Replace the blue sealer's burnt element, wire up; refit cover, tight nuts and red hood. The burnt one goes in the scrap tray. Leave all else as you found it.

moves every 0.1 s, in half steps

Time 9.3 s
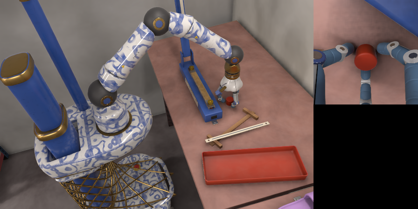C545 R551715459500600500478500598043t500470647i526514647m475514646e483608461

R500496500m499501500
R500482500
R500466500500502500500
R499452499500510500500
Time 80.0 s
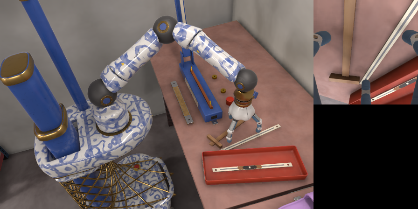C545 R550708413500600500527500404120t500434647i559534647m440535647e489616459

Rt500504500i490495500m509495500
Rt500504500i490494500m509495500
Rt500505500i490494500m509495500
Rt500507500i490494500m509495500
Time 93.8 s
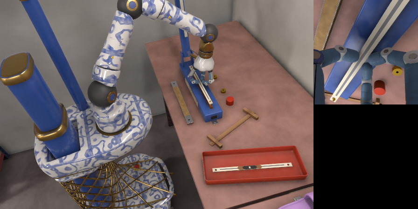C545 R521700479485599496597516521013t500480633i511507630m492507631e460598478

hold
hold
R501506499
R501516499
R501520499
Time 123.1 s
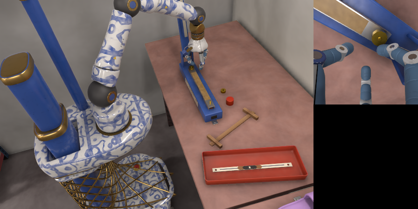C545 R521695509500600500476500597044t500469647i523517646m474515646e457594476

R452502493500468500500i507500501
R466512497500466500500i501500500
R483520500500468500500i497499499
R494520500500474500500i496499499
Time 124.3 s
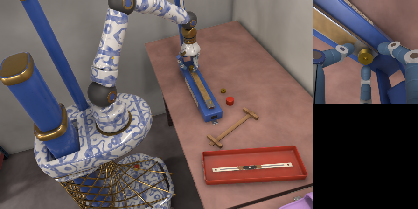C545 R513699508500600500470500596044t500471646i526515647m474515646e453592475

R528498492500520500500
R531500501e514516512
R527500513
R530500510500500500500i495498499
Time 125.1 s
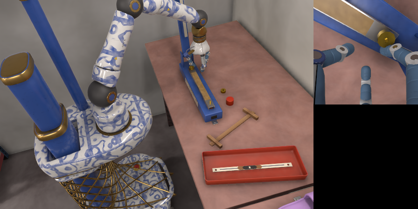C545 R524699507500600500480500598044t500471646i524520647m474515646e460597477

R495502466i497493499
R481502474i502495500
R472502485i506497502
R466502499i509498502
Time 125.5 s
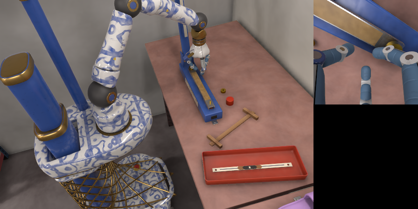C545 R522699502500600500480500598037t500471646i517511644m474515646e458594474

R467502512i511501503
R477502525i511505503
R491500531i510506503
R504500533i506509503
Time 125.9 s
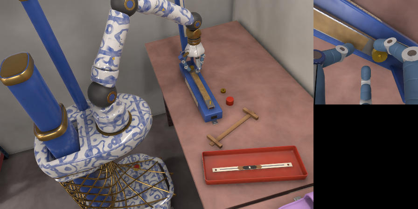C545 R517699506500600500480500598045t500471646i531506646m474515646e455593475

R515500527i500510502
R528502515i495508500
R532500502i491504499
R531500489i485502498
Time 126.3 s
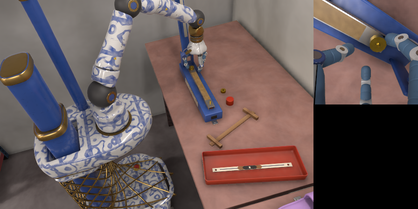C545 R521699509499600499479500598056t500471646i546517649m474515646e458596477

R527500479i477500497
R517500472i470496496
R506500469i464490494e492490491
R493500473i460484492
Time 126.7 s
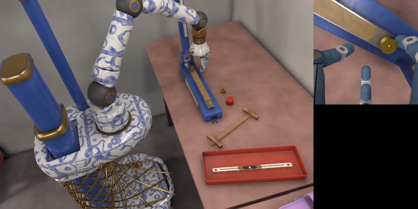C545 R522699505499600500479500598062t500471646i547533649m474515646e459596476

R485500481i459478490
R482498493i459475488
R483496503i462475486
R493486507i466479485
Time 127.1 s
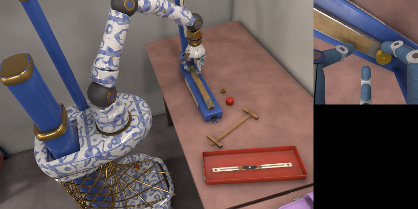C545 R517699503499600500479500598045t500471646i528516647m474515646e455593474

R500474508501498499500i471486485
R493472515501486499500i478493488
R480486522500474500500i504504504
R477502522500468500500i520510512
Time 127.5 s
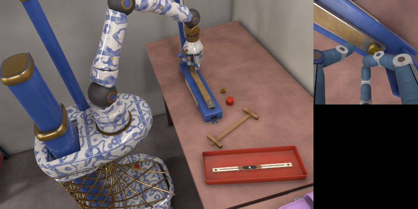C545 R515695506500600500470500595026t500471646i502503635m474515646e453591473

R484514515500468500500i523511511
R493520507500470500500
R497520503500474500500i509504502
R500512500i504502501
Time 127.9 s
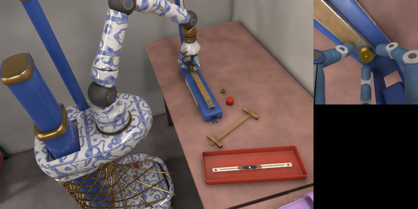C545 R513698508500600500449500586042t500471646i524514646m474515646e454592473

R500504500500496500500t500499501
hold
hold
Rt500505500i496498500m503498500
hold
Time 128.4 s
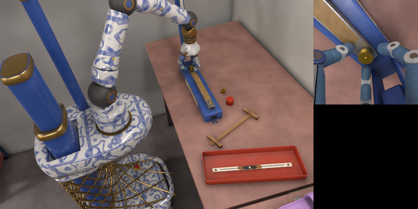C545 R513699508500600500448500585042t500471647i525515646m475515646e454592473

Rt500506500
Rt500505500i496498500m503498500
Rt500505500i496498501m503498501
Rt500505500m503498501
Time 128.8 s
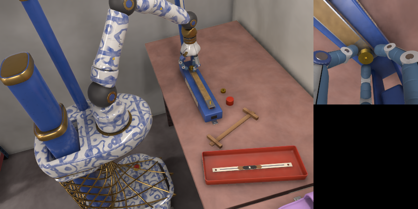C545 R513699508500600500448500585031t500478647i520512647m479513646e454592473

Rt500505500i496497500m504498500
Rt500505500i495497500m500499500
Rt500500499i495497500
Rt500502499i498499499m503498499
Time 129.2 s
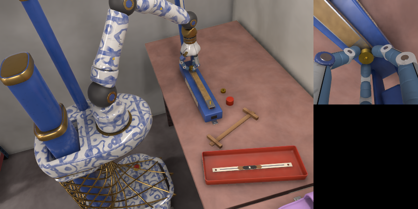C545 R513699508500600500448500585025t500481647i517510648m480511647e454592473

Rt500511495i488493493m513493494
Rt500518492i480488487m521488489
Rt500516493i483489490m516491492
Rt500517492i481488488m517490491
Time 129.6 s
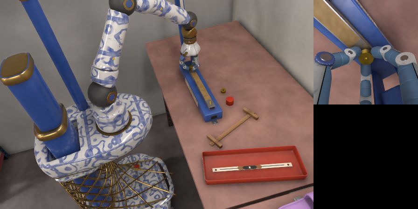C545 R513699508500600500448500585019t500483646i515509646m485509645e454592473

Rt500519490i478486485m519489488
Rt500521489i476485483m521487486
R500500500500508500500t500523487i473483480m524486483
R500500500500522500500m523486484
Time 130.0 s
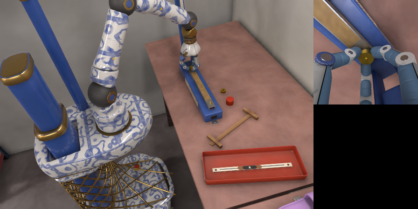C545 R513699508500600500450500586018t500484646i515509646m485509645e454592474

R500500500500532500500t500520489i476485483m520487486
R499498501500536500500t500516492i480488488m515489491
R499498501500536500500m514489491
R500500500501536501500t500517491i479488487m516488490e491502511
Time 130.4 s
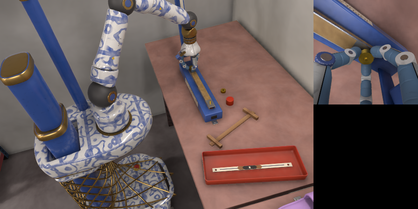C545 R513699508500600499473501596018t500483646i516508646m486509645e453592475

R500500500501538501500t500520489i476486484m519487487
R500500500500538500500t500518491i478487486m517488489
R500500500500536500500t500517491i479488487m516488490
R499500501500536500500t500519489i476486484m518487487
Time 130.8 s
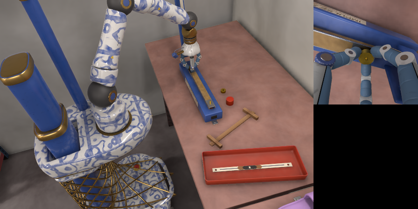C545 R513699508500600500500500600018t500484646i515508646m486509645e452593477

R499500501500528500500t500516492i480488488m514489491
R500500500500514500500t500517491i479488487m516488490
Rt500520489i477486484m519487487
Rt500518490i478487486m517488489
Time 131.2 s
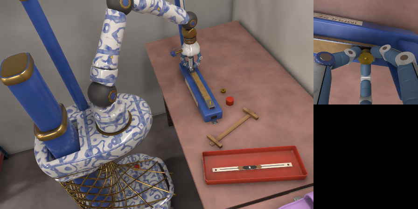C545 R513699508500600500513501599018t500483646i515508646m485509645e451593478

Rt500516492i481488488m514489491
Rt500508496i490494495m508494496
Rt500501500i499500500m501500500
Rt500499500i501500500m499500500
R500500500t500499500i501501500m499501500
Rt500498499i501501499m498501499
Rt500498500i502501500
Rt500494500i505503500m495502501
Rt500493500i504503500
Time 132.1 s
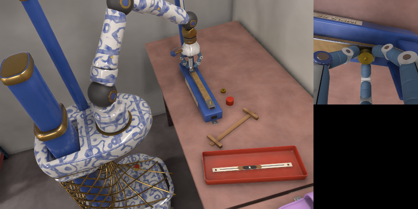C545 R513699508500600500513500599027t500479646i519510646m482511645e451593478

Rt500494500m497501501
hold
R500500500500480500500t500501500
R500500500500444500500t500504499i495497499m504498499
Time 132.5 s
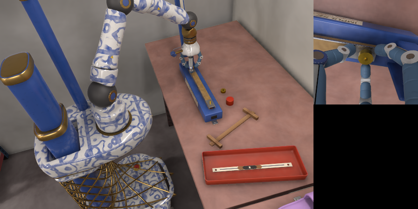C545 R513699508500600500507501600035t500474646i522513646m479512646e452593477

R500500500501418499500t500509497i488493495m511494495
R500498500501408499500t500514494i482489491m518490491
R500498500500428500500t500497502i505503502m495503502
R501498499500466500500t500493503i508504503m493505503
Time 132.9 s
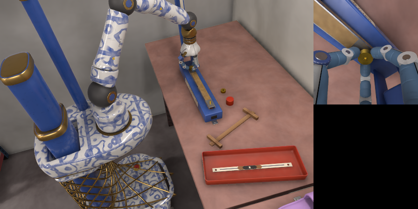C545 R513699508500600500451500587021t500481644i516509644m484508644e454592473

Rt500492503i509505503m492506503
Rt500497501i504502501m496503501
Ri501500500m499500500
Rt500505500i495497500m504497500
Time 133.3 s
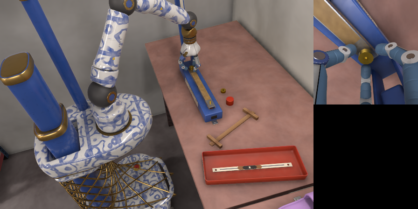C545 R513699508500600500448500585036t500475647i523513647m477513647e454592473

hold
Rt500505500i495497500m504498500
Rt500505500i495497500m500501500
Rt500505500i495497500m499501500
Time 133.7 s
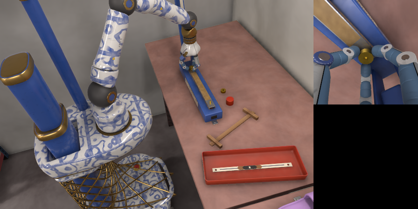C545 R513699508500600500448500585025t500481647i517510647m480512647e454592473

Rt500505500i495497500
Rt500505498i493496496m508495497
Rt500513493i482489489m519489491
Rt500521487i473484480m527484483
Rt500522487i472483479m525486483
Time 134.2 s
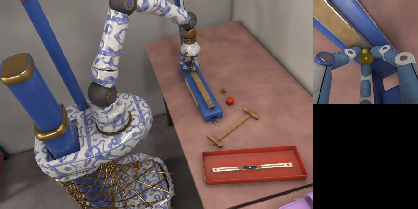C545 R513699508500600500448500585018t500484646i515509646m485509645e454592473

Rt500516491i479487485m518490489
Rt500517491i478486485m519489489
Rt500519489i475484482m521488486
Rt500521488i473483480m524487484
R500498500500506500500e496502507
R500498500500522500500
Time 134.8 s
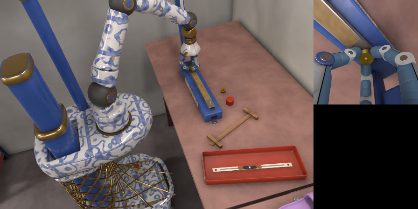C545 R513699508500600500451500587018t500484646i515508646m485509645e454592474

R500498500500534500500t500519490i476485483m521488487
R500498500500536500500t500516491i479488486m517490490
R500498500500536500500t500515492i480488487m515490491
R500498500500536500500i479489487
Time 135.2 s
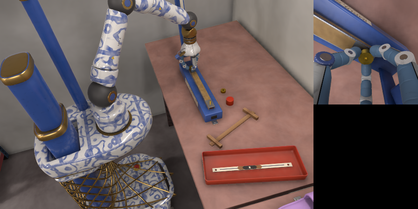C545 R513699508500600500476500597018t500483646i516506646m486510645e453592475

R500500500500536500500
R500500500500538500500t500517491i476488485m517488489
R500500500500538500500t500515492i479489487m515489491
R500500500500536500500
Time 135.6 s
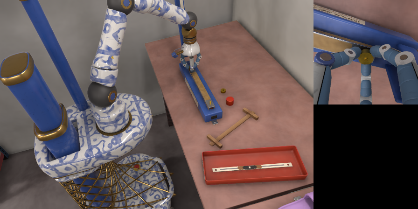C545 R513699508500600500504500600018t500483646i516507646m486509645e452593477

R500498500500528500500
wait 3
Rt500508496i489494494m508495496
Rt500499500i499500500m501500500
Ri501500500m499500500
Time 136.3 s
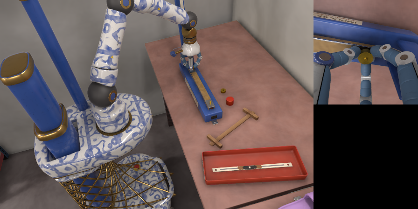C545 R513699508500600500512500599021t500481646i517508647m485509645e452593477

R500500500t500499500i501501500m499501500
Rt500499500i501501500m498501500
Rt500498500i502501500m498501500
Rt500495500i505504500m495502501
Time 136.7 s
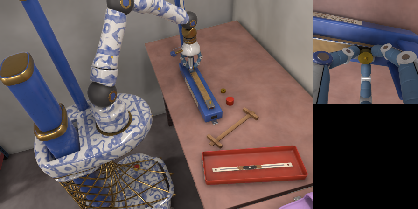C545 R513699508500600500512500599025t500479646i518509646m482511646e452593477

Rt500495500i505505500m496502501
Ri505505500
Ri503502500
R500500500500480500500i500499500
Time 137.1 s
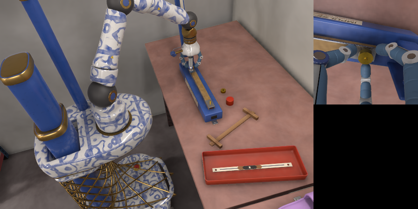C545 R513699508500600500511500599034t500475646i523513646m479512646e452593477

R500500500500444500500i499499500e504498493
R500500500500418500500
R500500500500410500500i499500500
R501500499501430499500m499500500
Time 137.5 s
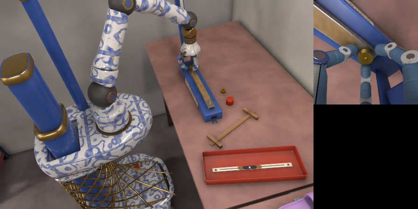C545 R513699508500600500455500589034t500475646i522513646m479512646e454592475

R500500500500464500500t500499501
R500500500500490500500
R500500500
hold
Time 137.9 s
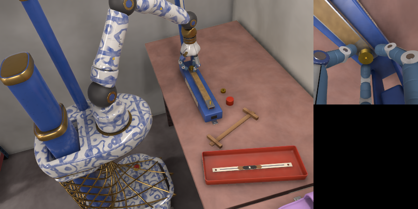C545 R513699508500600500447500585034t500475647i522513646m478512646e454592473

Rt500506500i496498500m504498500
hold
Rt500506499i496498500m504498500
Rt500506500i496498500m504498500
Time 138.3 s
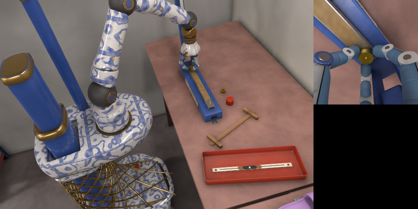C545 R513699508500600500447500585025t500481647i518511646m482510646e454592473

Rt500505500i496498500m504498500
Rt500499500i496497500m504498500
Rt500505497i495496497m506497497
Rt500515492i484490490m516491490
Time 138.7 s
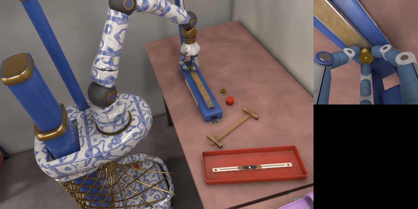C545 R513699508500600500448500585020t500482647i516509647m484509646e454592473

Rt500523488i475486483m525486483
Rt500524487i473485481m527485481
hold
Rm526484481
Ri474484481
hold
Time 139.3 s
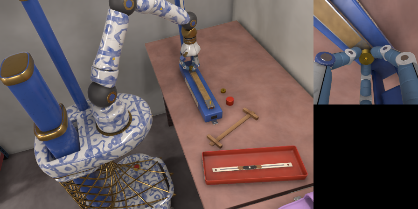C545 R513699508500600500448500585018t500484646i515509646m485509646e454592473

R499498501500508500500
R500498500500522500500
R500498500501532501500
R499498501501536501500
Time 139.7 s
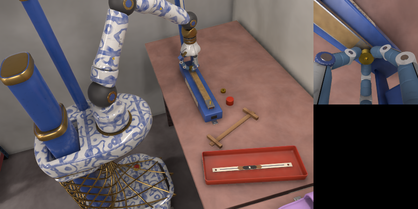C545 R513699508500600500460500592018t500484646i515508646m486509646e454592474

R499498501500538500500
R499500501500538500500e490502513
R499498501500536500500
R499498501500536500500
